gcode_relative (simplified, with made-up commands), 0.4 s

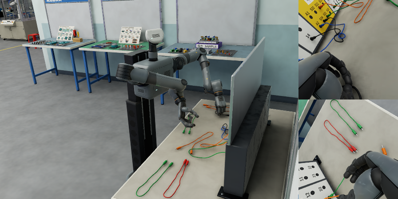R 544 -240 204, 97 4 -23, -17 -55 -82, 36, tips 17 21 123, 26 73 125, 6 74 125, -13 40 67. L 437 257 8, 0 2 -100, -75 67 1, 0, tips 18 -38 108, 24 -50 109, 6 -45 63, -14 -43 56. Base. Camera 1299 -1410 921, -63 67 -39, 75 66 -6

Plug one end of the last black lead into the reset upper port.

T1 G91 G1 X0.0 Y0.0 Z0.0 A0.0 B0.0 C0.0 S36.3
T2 G91 G1 X-0.5 Y-1.7 Z-7.6
T2 M100 (thumb) 0.4 -1.0 -0.5
T2 M100 (index) -0.1 1.1 -0.6
